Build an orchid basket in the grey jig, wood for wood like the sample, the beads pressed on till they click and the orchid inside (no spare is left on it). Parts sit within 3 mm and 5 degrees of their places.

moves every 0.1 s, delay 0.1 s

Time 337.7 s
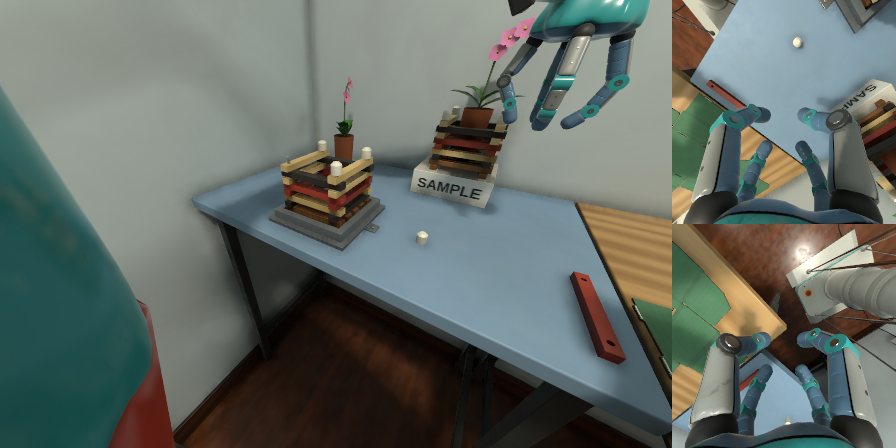C534 R567529243500600500412500548043t500472623i528500623m500529623r472500623e618445202 L565509328500600500416500554044t500529624i528500623m500472623r472500623e495438326 E545533

hold
B500500506
B500500517
B500500532
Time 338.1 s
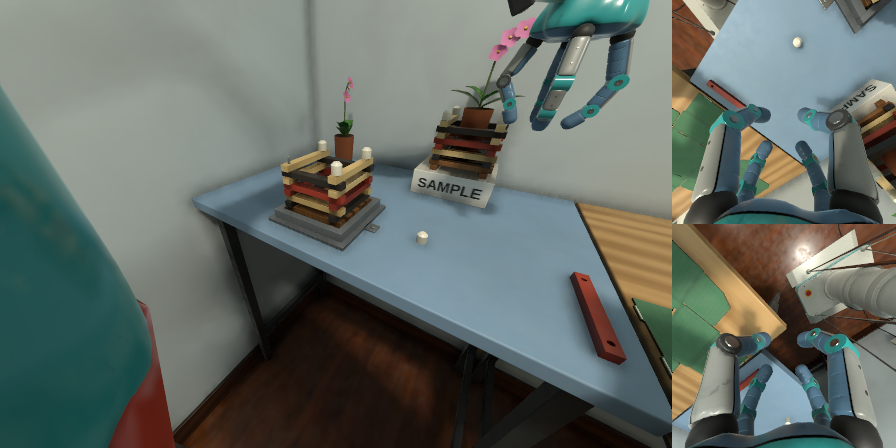C534 R567529243500600500412500548043t500472623i528500623m500529623r472500623e618445202 L565509328500600500416500554044t500529624i528500623m500472623r472500623e494438326 E545533

L498498500 B500501545
B500503555
R500499501 L499500501 B501504563
B501506569
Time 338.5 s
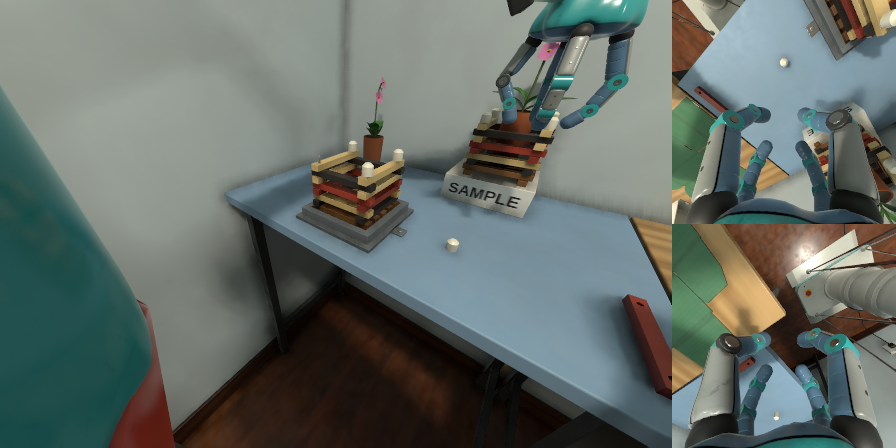C534 R567529243500600500412500548043t500472623i528500623m500529623r472500623e618445202 L565509328500600500416500554044t500529624i528500623m500472623r472500623e494438327 E545533

L499499501 B501509568
R499499499 B500511567
B500514561
B501517558
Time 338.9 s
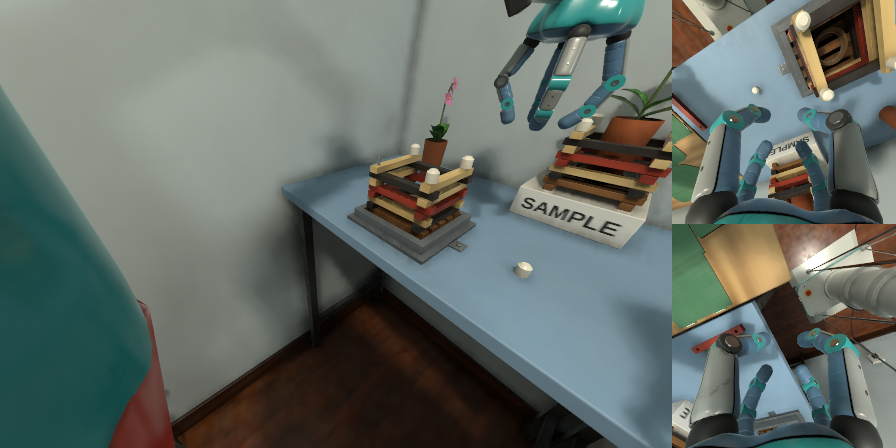C534 R567529244500600500412500548043t500472623i528500623m500529623r472500623e618445202 L565509329500600500416500554044t500529624i528500623m500472623r472500623e494438327 E545533

B501519549
B501521535
L500498497 B501522527
B503524515
